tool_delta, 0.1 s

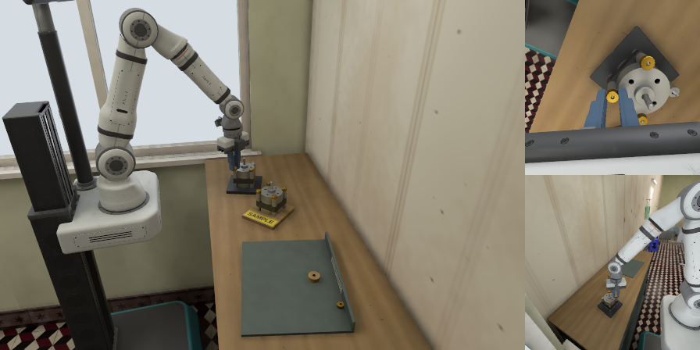R -105 635 1239, 1 100 1, 72 -1 70, 15. Camera 735, 0 48 88, 100 1 0

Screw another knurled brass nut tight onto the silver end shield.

R499499501501501559485
